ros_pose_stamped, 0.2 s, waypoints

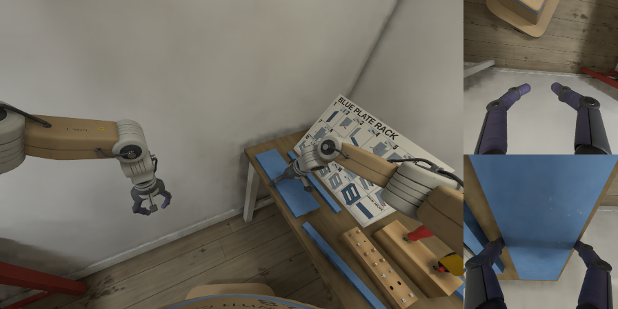R 535 -239 15, 32 12 -94, -35 94 1, 108, tips 0 -64 145, 0 60 146. L 389 244 77, -5 9 -99, -49 87 10, 34, tips 0 26 145, 0 -25 147. Base. Camera 96 -3 674, 66 -2 -75, -4 -100 0
right_pose: {position: {x: 0.5346, y: -0.2391, z: 0.0148}, orientation: {x: -0.175, y: 0.969, z: 0.034, w: 0.170}}
right_gripper: {position: 0.1079}
right_thumb: {thumb_x: 0.0000, thumb_y: -0.0644, thumb_z: 0.1454}
right_index: {index_x: 0.0000, index_y: 0.0601, index_z: 0.1461}
left_pose: {position: {x: 0.3895, y: 0.2437, z: 0.0766}, orientation: {x: 0.253, y: -0.966, z: -0.050, w: 0.014}}
left_gripper: {position: 0.0339}
left_thumb: {thumb_x: 0.0000, thumb_y: 0.0257, thumb_z: 0.1455}
left_index: {index_x: 0.0000, index_y: -0.0248, index_z: 0.1466}
base: {forward: 0.0000, left: 0.0000, turn_left: 0.000}

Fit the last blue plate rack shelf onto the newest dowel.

right_pose: {position: {x: 0.5347, y: -0.2395, z: 0.0147}, orientation: {x: -0.175, y: 0.969, z: 0.033, w: 0.171}}
right_gripper: {position: 0.0886}
right_thumb: {thumb_x: 0.0000, thumb_y: -0.0300, thumb_z: 0.1462}
right_index: {index_x: 0.0000, index_y: 0.0106, index_z: 0.1403}
left_pose: {position: {x: 0.3893, y: 0.2438, z: 0.0767}, orientation: {x: 0.253, y: -0.966, z: -0.050, w: 0.014}}
left_gripper: {position: 0.0341}
left_thumb: {thumb_x: 0.0000, thumb_y: 0.0258, thumb_z: 0.1455}
left_index: {index_x: 0.0000, index_y: -0.0253, index_z: 0.1471}
base: {forward: 0.0002, left: -0.0002, turn_left: 0.000}
